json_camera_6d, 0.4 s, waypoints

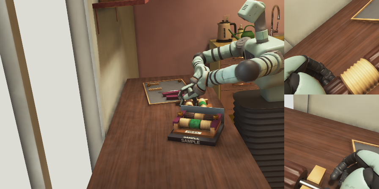R 252 41 1733, -1 97 -23, -98 3 19, 8, tips 15 25 91, 15 54 91, 5 37 62. L 248 73 1585, 11 86 50, 99 -4 -14, 37, tips 13 -14 105, 17 -63 105, 3 -63 105. Base. Camera 625, -8 -95 -31
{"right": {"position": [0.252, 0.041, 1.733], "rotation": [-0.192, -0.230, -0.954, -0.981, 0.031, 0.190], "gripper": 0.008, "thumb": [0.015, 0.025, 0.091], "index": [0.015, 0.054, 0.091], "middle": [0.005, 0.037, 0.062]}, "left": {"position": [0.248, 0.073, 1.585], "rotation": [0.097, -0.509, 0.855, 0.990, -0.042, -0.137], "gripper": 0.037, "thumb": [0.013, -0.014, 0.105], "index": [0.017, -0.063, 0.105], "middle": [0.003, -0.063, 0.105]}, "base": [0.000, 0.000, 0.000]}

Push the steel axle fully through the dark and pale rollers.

{"right": {"position": [0.251, 0.043, 1.725], "rotation": [-0.190, -0.225, -0.956, -0.982, 0.027, 0.189], "gripper": 0.008, "thumb": [0.015, 0.025, 0.090], "index": [0.015, 0.054, 0.091], "middle": [0.005, 0.037, 0.063]}, "left": {"position": [0.248, 0.073, 1.585], "rotation": [0.099, -0.507, 0.856, 0.990, -0.041, -0.138], "gripper": 0.022, "thumb": [0.014, -0.027, 0.103], "index": [0.017, -0.053, 0.103], "middle": [0.003, -0.058, 0.103]}, "base": [0.000, 0.000, 0.000]}
